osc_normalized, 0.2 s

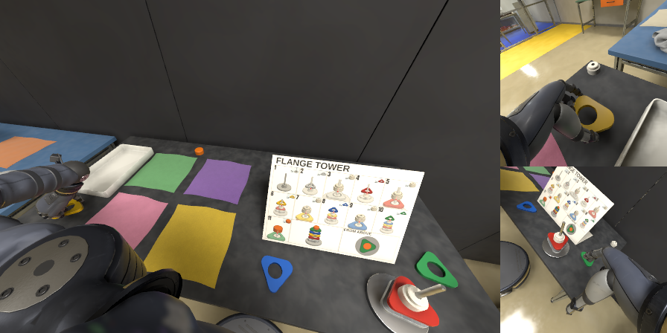R 350 -475 223, -12 12 -99, 71 70 -1, 96, tips 16 -12 123, 24 106 124, 7 106 125, -10 41 66, -22 39 59. L 85 836 42, 6 40 -91, 99 -16 -1, 58, tips 14 3 124, 15 -95 125, 6 -45 63, -10 -42 56, -22 -42 51. Base. Head 30 42. Camera 122 42 586, 64 37 -67, 50 -87 0

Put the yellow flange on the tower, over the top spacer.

[0.000, 0.000, 0.000, 0.000, 0.000, 0.000, -1.00, 0.000, 0.000, 0.000, 0.000, 0.000, 0.000, 0.000, 0.000, 0.000, 0.000, 0.000, 0.000, 0.000, 0.000, 0.000, -0.003, -0.006, 0.040, 0.000, 0.000, 0.000, 0.11, 0.006, -0.001, 0.001, 0.000, 0.000, 0.000, 0.000, 0.000, 0.000, 0.001, -0.005, -0.006, 0.000, 0.000, 0.000, 0.000, 0.000, 0.000, 0.000, 0.000]
